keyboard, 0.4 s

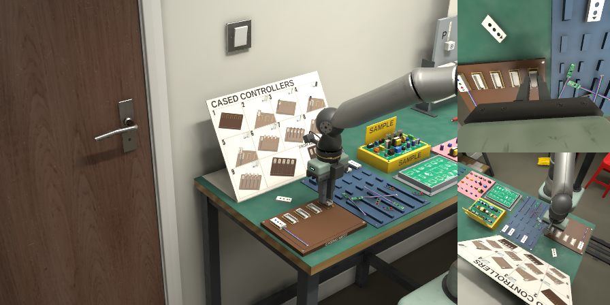R 250 822 1348, 0 100 0, 82 0 58, 16. Camera 857, -1 45 89, 100 2 0

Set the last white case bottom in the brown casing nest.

> f3 x10
